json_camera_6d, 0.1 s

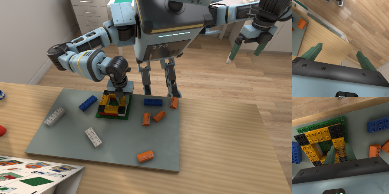R -111 18 782, 0 64 77, 100 7 -6, 30. L 414 -178 665, 0 63 77, 97 -19 15, 110. Base. Camera 683, 0 -63 -77
{"right": {"position": [-0.111, 0.018, 0.782], "rotation": [0.098, -0.768, 0.633, 0.995, 0.074, -0.065], "gripper": 0.030}, "left": {"position": [0.414, -0.178, 0.665], "rotation": [-0.244, -0.750, 0.614, 0.970, -0.191, 0.153], "gripper": 0.110}, "base": [0.000, 0.000, 0.000]}

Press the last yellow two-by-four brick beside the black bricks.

{"right": {"position": [-0.112, 0.024, 0.790], "rotation": [0.101, -0.769, 0.631, 0.995, 0.077, -0.065], "gripper": 0.020}, "left": {"position": [0.414, -0.178, 0.665], "rotation": [-0.244, -0.750, 0.614, 0.970, -0.191, 0.153], "gripper": 0.110}, "base": [0.000, 0.000, 0.000]}
